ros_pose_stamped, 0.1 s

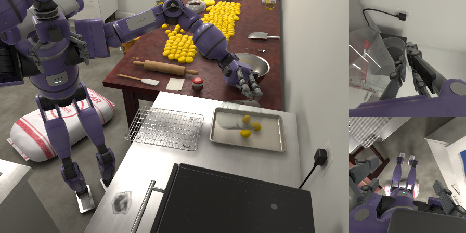R 337 29 334, 0 0 -100, 0 -100 0, 128. L 653 589 221, 93 -36 10, 6 40 91, 9. Camera 1201 -24 805, -65 36 -67, 49 87 -1
right_pose: {position: {x: 0.3371, y: 0.0288, z: 0.3344}, orientation: {x: -1.000, y: -0.001, z: 0.000, w: 0.000}}
right_gripper: {position: 0.1279}
left_pose: {position: {x: 0.6530, y: 0.5886, z: 0.2211}, orientation: {x: 0.468, y: 0.484, z: 0.286, w: 0.683}}
left_gripper: {position: 0.0090}

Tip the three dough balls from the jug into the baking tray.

right_pose: {position: {x: 0.3368, y: 0.0286, z: 0.3345}, orientation: {x: -1.000, y: 0.000, z: 0.000, w: 0.000}}
left_pose: {position: {x: 0.6529, y: 0.5967, z: 0.2201}, orientation: {x: 0.447, y: 0.488, z: 0.274, w: 0.697}}
left_gripper: {position: 0.0000}
